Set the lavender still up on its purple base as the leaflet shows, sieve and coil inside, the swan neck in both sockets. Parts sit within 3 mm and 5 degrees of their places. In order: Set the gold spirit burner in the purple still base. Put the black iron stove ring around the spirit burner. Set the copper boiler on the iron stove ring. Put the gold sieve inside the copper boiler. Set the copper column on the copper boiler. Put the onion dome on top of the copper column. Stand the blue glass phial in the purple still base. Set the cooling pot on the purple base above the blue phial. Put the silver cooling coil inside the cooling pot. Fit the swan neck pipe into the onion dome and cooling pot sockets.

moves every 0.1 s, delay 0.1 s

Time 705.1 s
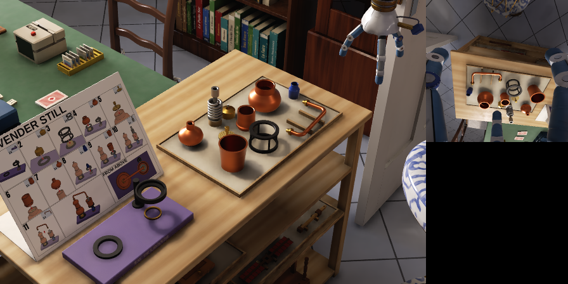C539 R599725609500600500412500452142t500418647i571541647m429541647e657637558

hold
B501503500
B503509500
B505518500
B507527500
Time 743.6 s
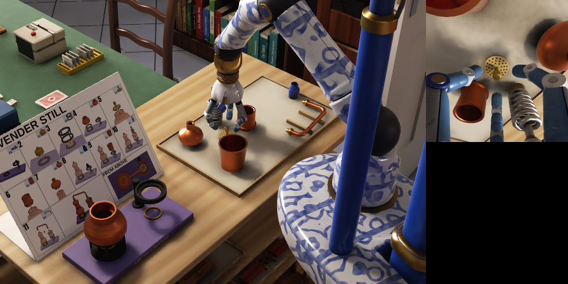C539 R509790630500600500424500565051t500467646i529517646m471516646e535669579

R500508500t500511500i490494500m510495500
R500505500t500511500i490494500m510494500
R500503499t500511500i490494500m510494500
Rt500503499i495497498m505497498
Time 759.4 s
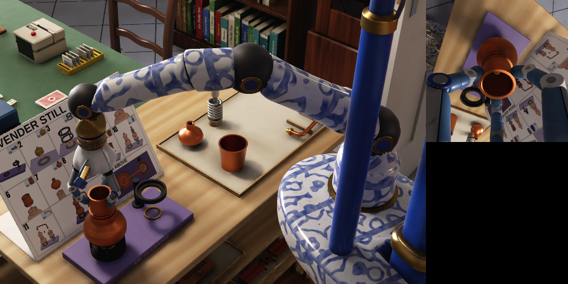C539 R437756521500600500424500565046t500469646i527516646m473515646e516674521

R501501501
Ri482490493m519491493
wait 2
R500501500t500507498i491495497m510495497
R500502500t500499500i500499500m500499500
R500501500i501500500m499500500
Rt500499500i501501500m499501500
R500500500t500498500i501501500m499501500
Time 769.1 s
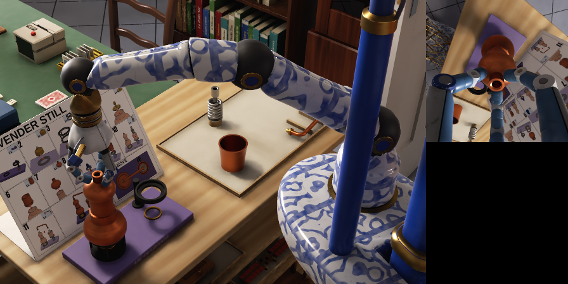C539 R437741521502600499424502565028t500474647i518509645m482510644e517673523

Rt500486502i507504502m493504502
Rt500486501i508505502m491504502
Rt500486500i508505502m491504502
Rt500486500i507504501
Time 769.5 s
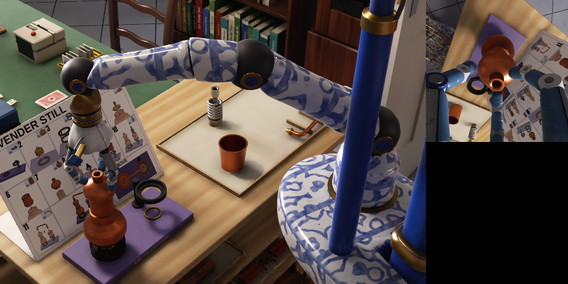C539 R437741521502600499424502565054t500454649i526515646m474515646e517673523

Rt500486499
Rt500486498i502501500
Rt500486497
Rt500486497
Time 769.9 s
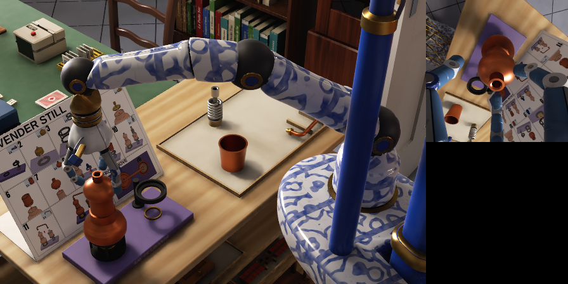C539 R437741521502600499424502565073t500437648i531518647m469517646e517673523

R500498500t500473490
R501489501t500476491
R503480505500502500500t500481492
R511483522498508501500t500489495
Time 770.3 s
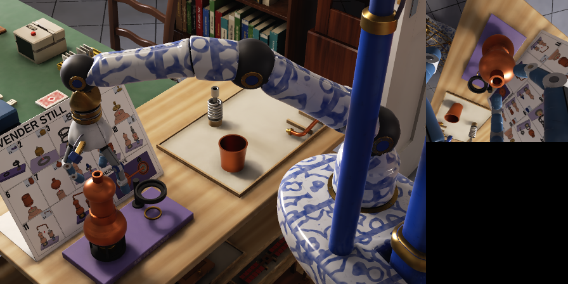C539 R437738522502600499424502565092t500409639i531518647m469517646e517672523

R519492539496514501500t500491496e519474513
R524500549496517501500t500492496
R525505550496518501500t500493496
R525507551496518501500t500493496
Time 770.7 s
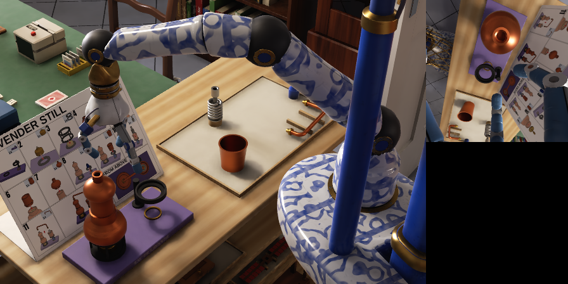C539 R445736538499600494439505579100t500397634i531518647m469517646e524663528

R526508551496518501500t500493496
R526509550496518501500t500494495
R525510550496519501500t500492493
R525511550496519501500t500493493
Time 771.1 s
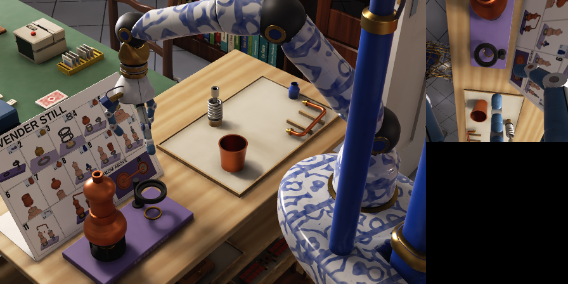C539 R456740559495599488462509592105t500389628i531518647m469517646e531656537

R525511550496518501500
R526511550496517502500t500499499
R526511550496518502500t500499499
R527511548496518501500
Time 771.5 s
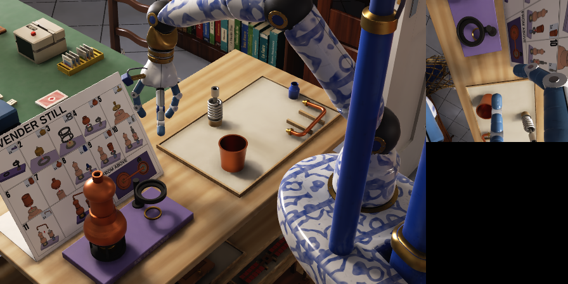C539 R465744578490598484485514598109t500383622i531518647m469517646e535654546

R528512548496518501500t500501500e502503518
R530512547496518501500t500501501
R531512546496518502500t500499499
R532512545496519502500
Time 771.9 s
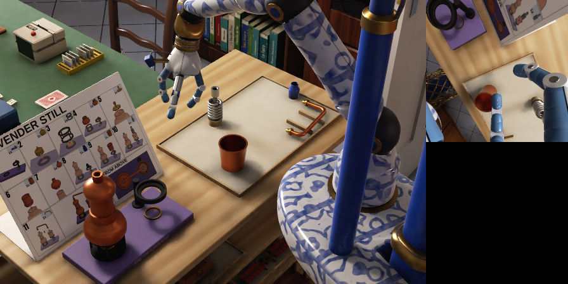C539 R478750601482597481514521597108t500385624i531518647m469517646e537655554

R533512544497519501500t500499499
R535512543497518501500
R537512542496518502500
R538512541496519502500
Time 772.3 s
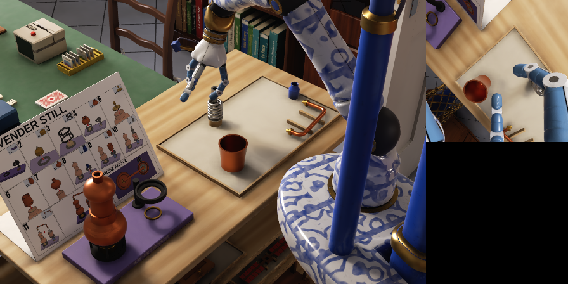C539 R493755620475595482540527588110t500382622i531518647m469517646e539657565

R539512540496519501500
R540512538496518501500
R541512537496518502500e508512525
R542512536496518502500
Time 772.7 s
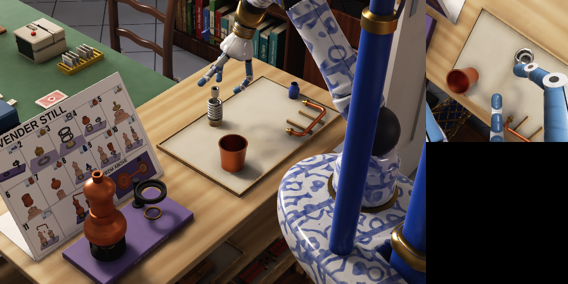C539 R509760637468593483561534571110t500383622i531518647m469517646e543661576

R542512536496518501500
R543513536496518501500
R542513536497518501500
R542513535497519501500
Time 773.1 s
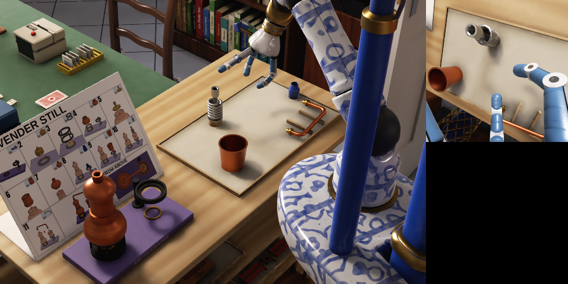C539 R527766652462591486577540550110t500383622i531518647m469517646e548667588

R542514535497519502500
R542515535496518502500
R541515535496518502500
R539516533497517501500e520527524
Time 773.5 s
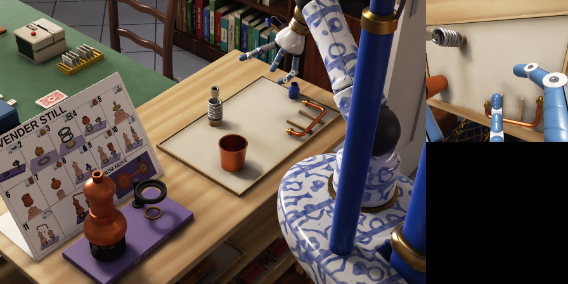C539 R543771666457590491586543528110t500383622i531518647m469517646e557676600

R536518530498516501500e519527521
R526519522498512501500
R516517513499507501500
R506510506
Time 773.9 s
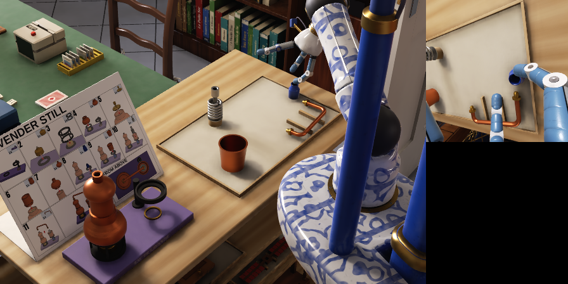C539 R558779678455589497589546506110t500383622i531518647m469517646e565688610

R501503502501501500500
hold
hold
R501507499
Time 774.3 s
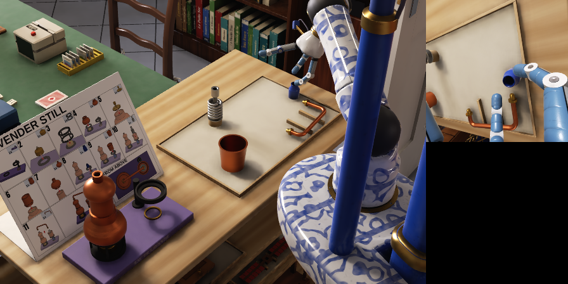C539 R559781680454589498589546503110t500383622i531518647m469517646e567690611

R502514498
R502519499
R501521499
R500520499
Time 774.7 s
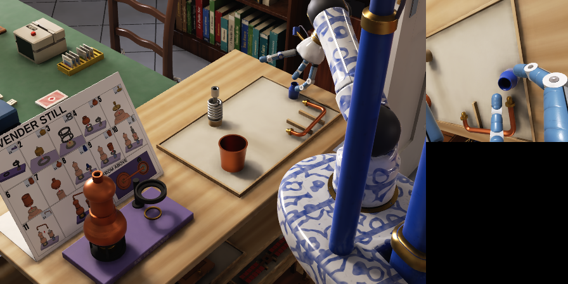C539 R560787679454589498589546504110t500383622i531518647m469517646e567692612

R500515500
R500509500
hold
hold
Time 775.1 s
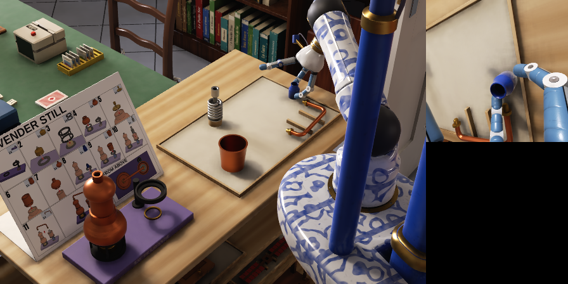C539 R560793679454589498589546504110t500383622i531518647m469517646e567696613

hold
Rt500501501i489494500m511494500
Rt500499500
hold
Rt500500499
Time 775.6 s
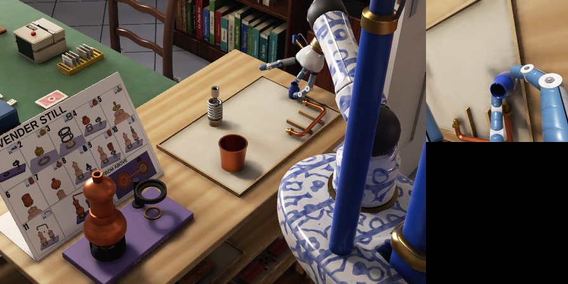C539 R560793679454589498589546504102t500383623i526515647m473515647e567696613

Rt500502501i493497499m507497499
Rt500504503i491496498m510497498
Ri488495497m513497497
Rt500495496i486495496m515497496
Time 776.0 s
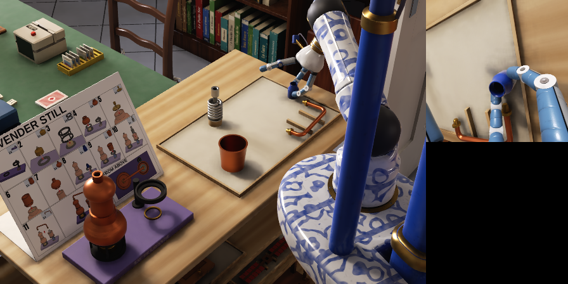C539 R560793679454589498589546504093t500387626i522512648m477511647e567696613

Rt500494495i484496494m516498494
Rt500495495i483498493m517499493
hold
hold
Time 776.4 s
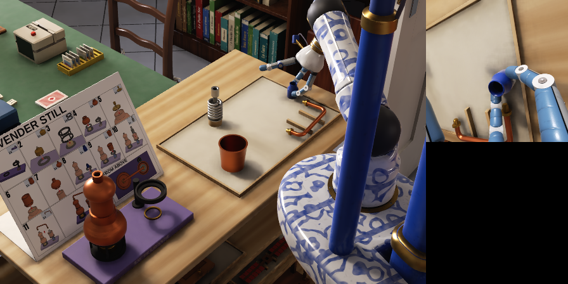C539 R560793679454589498589546504093t500384624i522510648m479510648e567696613

R498490498
R493480494
R481477484500498500500
R470479475500496500500e476473482
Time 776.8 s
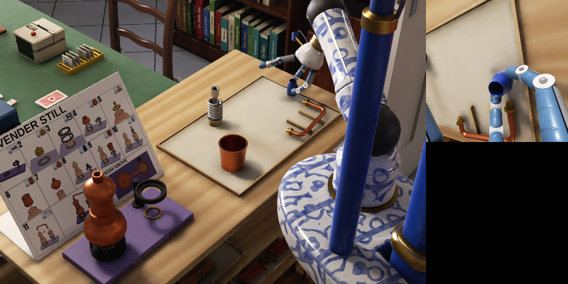C539 R558789678454589498589546504092t500385625i522510647m479511647e566692612

R462482470500495500500
R460485468499495499500
R459487466499495499500
R459488466499495500500
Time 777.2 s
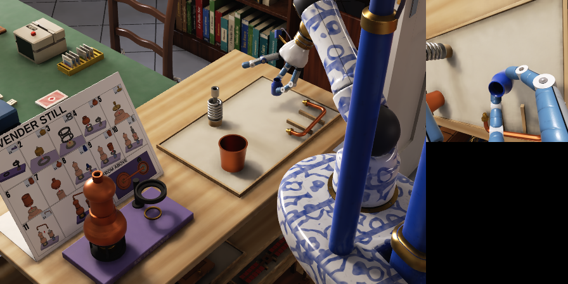C539 R546782668454589497588546509092t500385625i522510647m479511647e556680603

R458489466499495500500
R459490466499495500500
R460490464500494500500e482484474
R461490463500494500500
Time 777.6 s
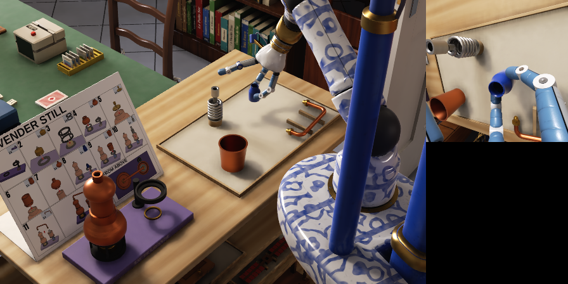C539 R526777651455589492588545515092t500385625i522510647m479511647e548671592

R463491461499495500500
R465491460499495500500
R468491458499495500500
R470491455499495500500
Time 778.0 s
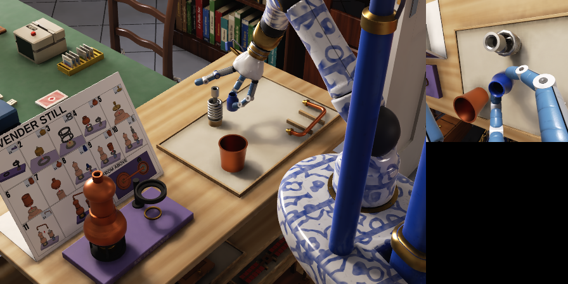C539 R512774637456589489587545521092t500385625i522510647m479511647e543664580

R473491454500496500500
R475491453500496500500
R476491452499495500500e499486471
R478492451499495500500
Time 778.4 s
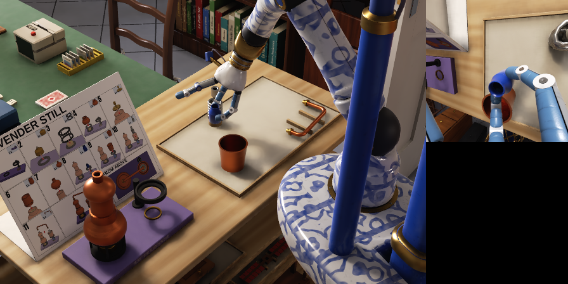C539 R498769615457589487585545528093t500385624i522510647m479511647e542656568

R479493450499495500500
R480493449499495500500
R481495450500496500500
R481498449500496500500
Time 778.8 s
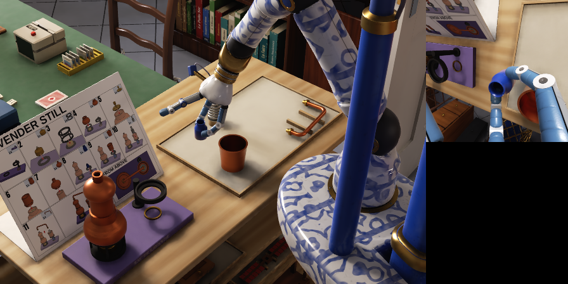C539 R490767596458589483583545533093t500385624i522510647m479511647e544651556

R480501450499496500500
R480504450499495500500
R481512452499495500500
R483521456500496501500
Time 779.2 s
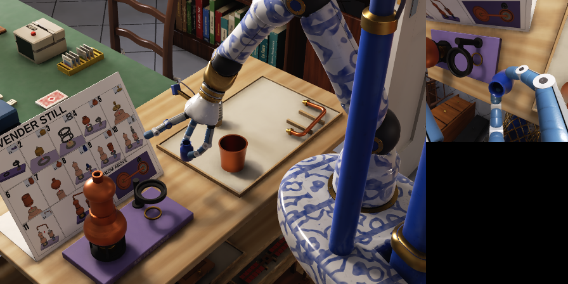C539 R481767572459589480581545538093t500385624i522510647m479510647e544648548

R487532468e476514498
R491539481500499500500e471520504
R491535490e474521507
R490524494e481516506
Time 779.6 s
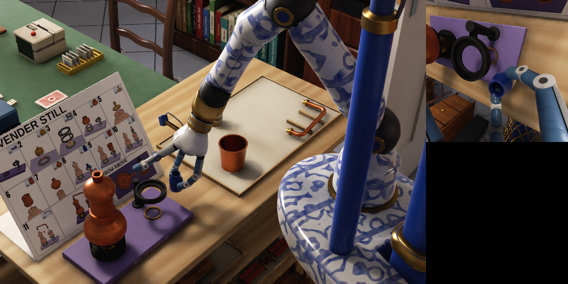C539 R475779557460589479579545542093t500385624i522510647m479511647e535654546

R494511497500500501500e490509503
R498503499
hold
hold
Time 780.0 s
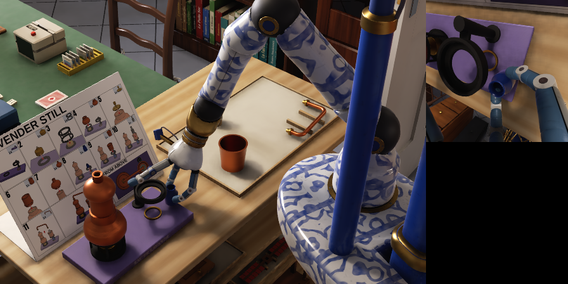C539 R473786556460589479579545542093t500385624i522510647m479511647e530658548

R495503496499500500500
R489506491
R483505489499500500500
R481503488
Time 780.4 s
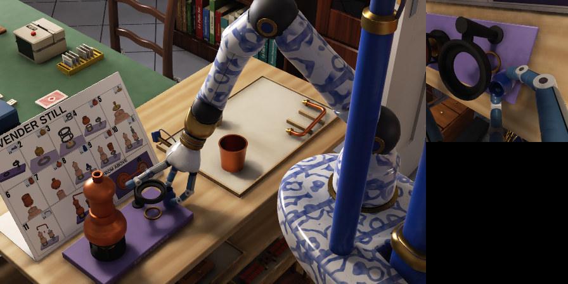C539 R470787554460589478579546541093t500385624i522510647m479511647e528660547

R482501490
R485501492
R489502495
R494503497
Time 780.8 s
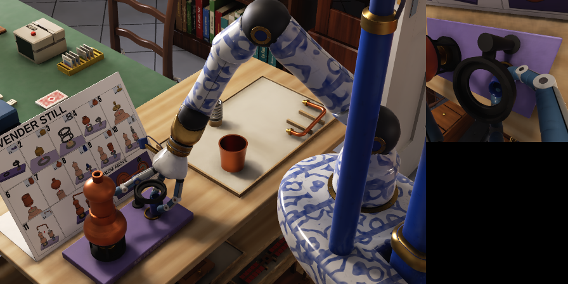C539 R463789550460589477579546541093t500385624i522510647m479511647e525663545

R498504499
R500505500
R500503500
hold
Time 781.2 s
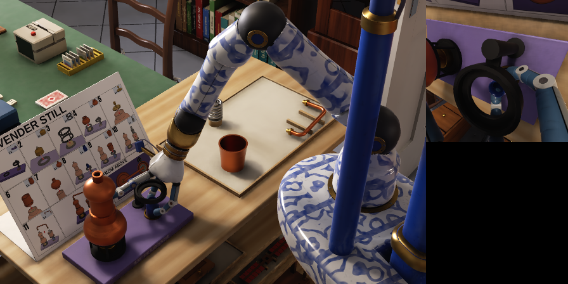C539 R461790549460589478579546541093t500384624i521510647m479510647e523664545

Rt500498498i497503499m503502499
Ri496504499m504503498
Rt500511511i508508500m492507500
Rt500501501i509508499m491508499
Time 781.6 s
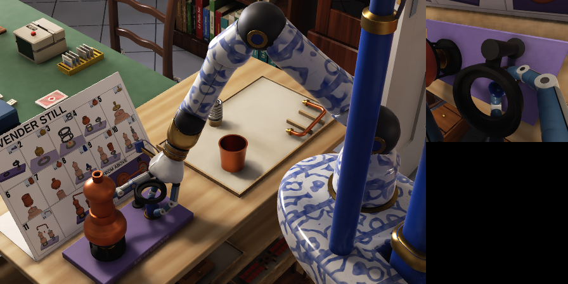C539 R461790549460589478579546541095t500383622i522511647m478511647e523664545

Rt500498498i509506499m490506499
Ri508503500m493503500
Ri503500500m498500500
Rt500500499i500499501
